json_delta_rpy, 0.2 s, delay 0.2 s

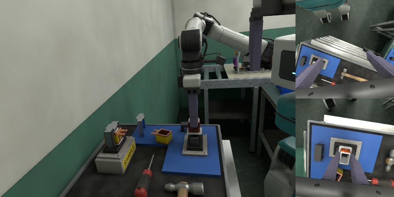R 469 -115 99, 1 -1 -100, 51 86 -1, 29. L 362 90 288, 0 0 -100, 0 100 0, 128. Base. Camera 755 446 429, -22 -91 -35, -95 28 -12

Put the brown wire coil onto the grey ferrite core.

{"right": {"position": {"x": 0.9, "y": 0.7, "z": -3.2}, "grip": 0.18}}
